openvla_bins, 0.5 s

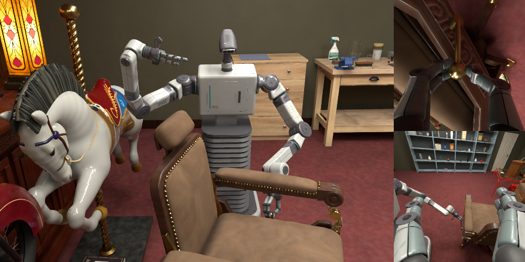R -76 -329 1587, 95 25 -16, -22 25 -94, 126, tips 0 -75 146, 12 74 147, -12 74 147. L 368 418 1697, -26 93 -27, 75 37 55, 18, tips 0 17 144, 12 -18 147, -12 -19 146. Camera 1648, -3 -93 -38

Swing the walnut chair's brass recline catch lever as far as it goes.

128 128 128 128 128 128 255 128 128 128 128 128 128 128 128 128 126 126 128 127 132 127 7 128 128 128 128 128 128 128 128 128
